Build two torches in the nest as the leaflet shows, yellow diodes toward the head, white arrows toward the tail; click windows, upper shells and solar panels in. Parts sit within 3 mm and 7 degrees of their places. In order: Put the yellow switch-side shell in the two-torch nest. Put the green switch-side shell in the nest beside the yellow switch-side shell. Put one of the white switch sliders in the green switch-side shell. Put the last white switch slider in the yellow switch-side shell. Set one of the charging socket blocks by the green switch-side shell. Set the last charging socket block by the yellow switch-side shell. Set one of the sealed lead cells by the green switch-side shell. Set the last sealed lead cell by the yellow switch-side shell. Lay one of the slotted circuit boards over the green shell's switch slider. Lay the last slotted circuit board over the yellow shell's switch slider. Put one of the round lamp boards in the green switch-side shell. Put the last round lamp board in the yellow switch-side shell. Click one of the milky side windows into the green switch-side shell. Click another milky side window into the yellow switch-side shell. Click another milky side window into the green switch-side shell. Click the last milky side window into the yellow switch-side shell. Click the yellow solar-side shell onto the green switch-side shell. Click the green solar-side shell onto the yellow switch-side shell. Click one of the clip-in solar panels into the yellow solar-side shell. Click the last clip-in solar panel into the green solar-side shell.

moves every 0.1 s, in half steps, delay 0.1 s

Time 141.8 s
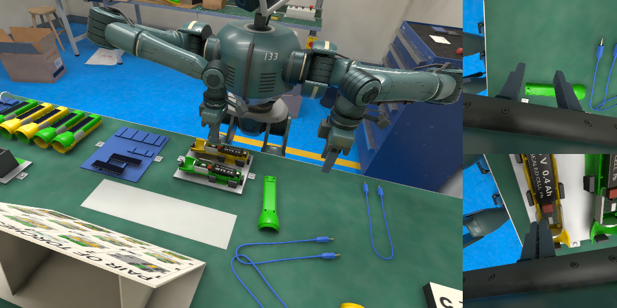C542 R496628407501600500471501404001e425555424 L570612367500600500473500404044e638566396

R500518500
R500516500
R500520500
hold
hold
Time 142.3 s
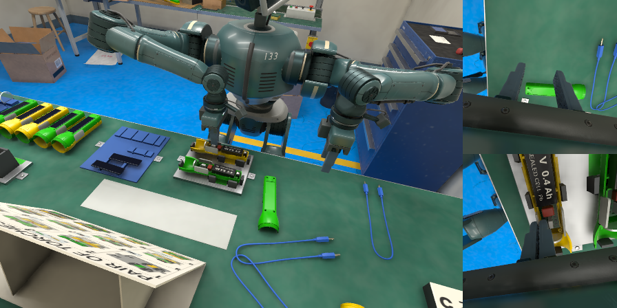C542 R497631407501600500471500404001e426556423 L570612367500600500473500404044e638566396

R499510498
R499502498
R498500500
hold
R500502500
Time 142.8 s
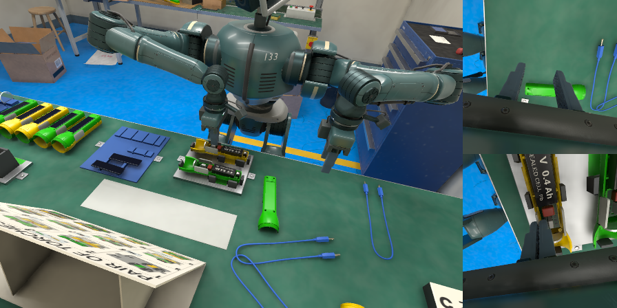C542 R496630407501600500471501404001e425556423 L570612367500600500473500404044e638567396

hold
hold
R500502500500500500510 L520502501500520500509
R500498500500500500507 L543504502500542500500
R500476500 L557504502498554500500
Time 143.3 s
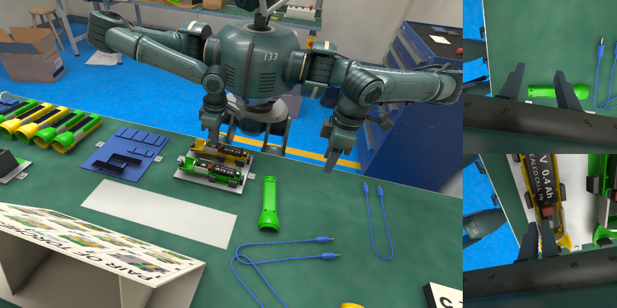C542 R496630407501600500471500404009e426556423 L575613367500600500459500409053e641569399

R496450499 L565506502498560500500
R476426498 L567506504500564500500
R450416496500500502500e461470558 L567506502500564498500
R415440495e441492572 L567504502500564498500
R390474493e426520581 L565504502500562500500
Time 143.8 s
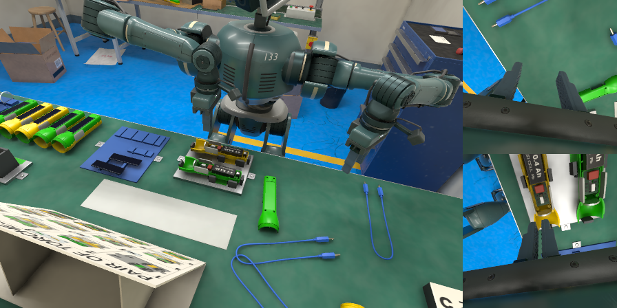C542 R489614406500600499472500404007e421550431 L591614368500600500418500442053e649576409

R378496492e428536583 L555504501498554500500
R376500492e438540584 L543504502499542498500
R378502492 L522502501500524498500
R386502492
R413504495 L500500500
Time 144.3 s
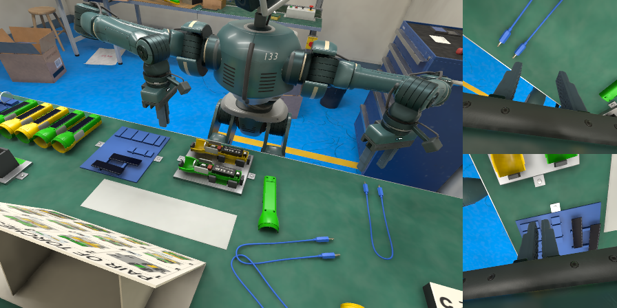C542 R453612404501600500472500404007e400562458 L603615369500600500403500476053e654581418

R441502496
R472502497
hold
R500500500
hold
hold
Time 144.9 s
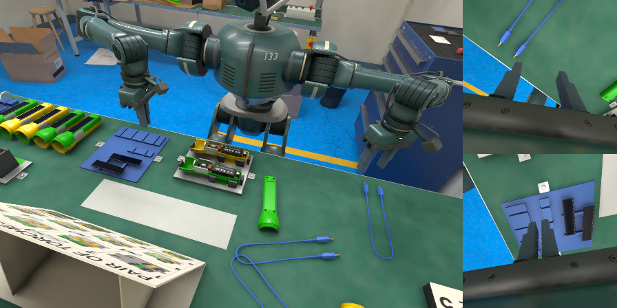C542 R445612404500600500472500404007e399564462 L603615369500600500403500476053e654581418

B500503496
B499508488
B498514479
B498519472
B498523465
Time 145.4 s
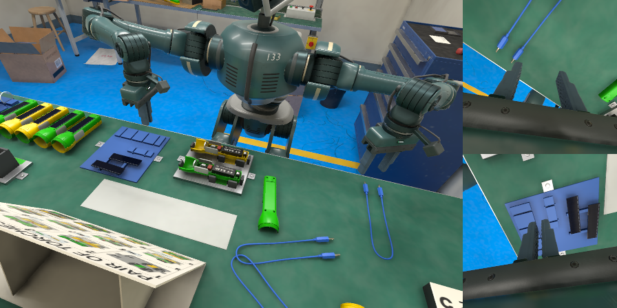C542 R447612408500600500466500406007e404564469 L602615364500600500402500482053e656581410

B498527459
B498531454
B498534450
R500500500 B497535447
B497536446
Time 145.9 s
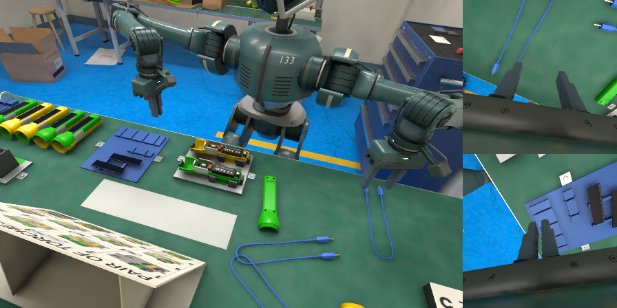C542 R453612419500600500450500414007e421564487 L597615348500600500400500500053e659581384

L500500500 B498535447
B498534449
B498532451
B498530455
B498527461
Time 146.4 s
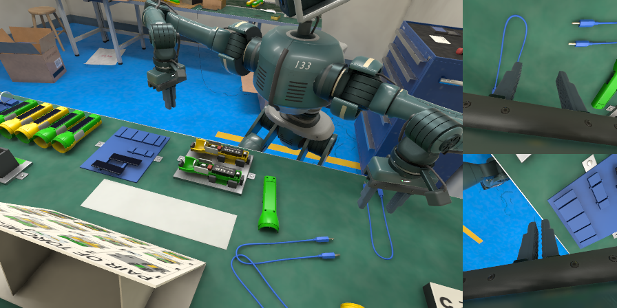C542 R461612430500600499435500424007e439564501 L590615334500600500401500517053e658581362

B498522468
B498517474
B499511482
B499506491
hold
